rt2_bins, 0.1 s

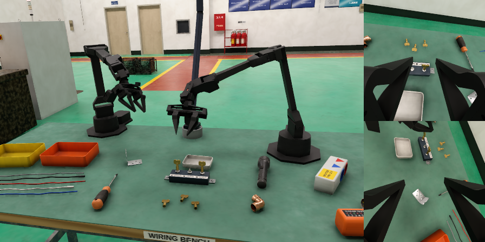R 306 -108 1069, 29 58 -76, 95 -5 32, 66. L 356 96 1015, 80 8 -60, 15 -99 7, 38. Camera 1225 464 1391, -87 -37 -33, -37 93 -5

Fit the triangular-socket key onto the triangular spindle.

0 128 128 128 128 128 128 0 127 130 132 127 128 128 108
